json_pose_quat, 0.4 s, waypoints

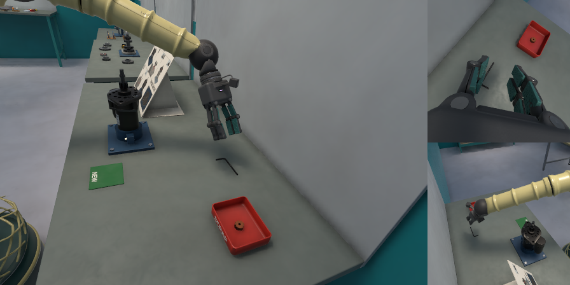R 963 -486 135, 10 -57 -82, -99 -16 0, 50. Base. Camera 608 -959 464, 47 70 -53, 86 -50 9
{"arm": {"position": [0.963, -0.486, 0.135], "rotation": [0.195, 0.727, -0.616, 0.231], "gripper": 0.050}, "base": [0.000, 0.000, 0.000]}

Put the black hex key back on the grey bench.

{"arm": {"position": [0.954, -0.484, 0.157], "rotation": [0.178, 0.774, -0.556, 0.244]}}
